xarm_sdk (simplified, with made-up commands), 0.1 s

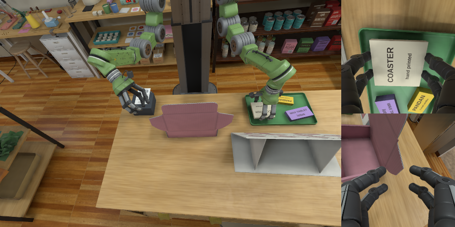R 668 -217 236, 50 59 -64, 87 -34 36, 40, tips 18 -28 146, 18 28 146, -18 28 147, -18 -28 146. L 574 344 42, 0 0 -100, -100 -3 0, 89, tips 18 53 147, 18 -53 147, -18 -53 147, -18 52 147. Base. Camera 1100 19 829, -54 -15 -83, -5 99 -14
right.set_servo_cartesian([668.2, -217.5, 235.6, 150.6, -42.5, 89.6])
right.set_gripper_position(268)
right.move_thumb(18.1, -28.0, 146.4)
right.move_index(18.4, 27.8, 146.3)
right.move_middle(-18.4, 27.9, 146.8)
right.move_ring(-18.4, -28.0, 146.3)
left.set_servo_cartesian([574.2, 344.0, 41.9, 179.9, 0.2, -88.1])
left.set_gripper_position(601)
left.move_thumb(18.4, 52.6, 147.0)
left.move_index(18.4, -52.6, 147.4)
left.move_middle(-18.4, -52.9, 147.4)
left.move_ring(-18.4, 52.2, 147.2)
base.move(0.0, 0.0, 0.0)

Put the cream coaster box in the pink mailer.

right.set_servo_cartesian([668.0, -217.7, 235.7, 150.6, -42.5, 89.6])
right.set_gripper_position(269)
right.move_thumb(18.1, -27.5, 146.4)
right.move_index(18.4, 27.4, 146.3)
right.move_middle(-18.4, 27.7, 146.7)
right.move_ring(-18.4, -28.1, 146.2)
left.set_servo_cartesian([574.0, 343.8, 82.1, 179.8, 0.2, -88.1])
left.set_gripper_position(504)
left.move_thumb(18.4, 43.4, 147.1)
left.move_index(18.4, -37.6, 147.5)
left.move_middle(-18.4, -38.0, 147.5)
left.move_ring(-18.4, 36.8, 147.1)
base.move(0.0, -0.1, 0.0)
